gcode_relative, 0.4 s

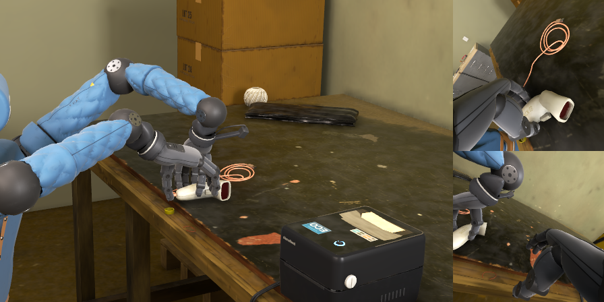R 619 151 106, 10 26 -96, 86 47 22, 77, tips 16 0 123, 28 93 125, 6 93 124, -17 93 121. L 559 352 30, 0 -23 -97, 64 -75 18, 36, tips 17 -20 123, 26 -73 125, 6 -72 124, -14 -68 121. Camera 1136 -1309 670, -27 92 -29, 96 29 2

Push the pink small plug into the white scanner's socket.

T1 G91 G1 X0.0 Y0.0 Z0.0 A0.0 B0.0 C0.0 S76.5
T2 G91 G1 X-0.8 Y0.3 Z-4.5 A0.1 B-0.1 C2.1 S21.4
T2 M100 (thumb) -0.8 5.1 2.3
T2 M100 (index) 0.0 -3.5 1.9
T2 M100 (middle) 0.0 -2.3 1.3
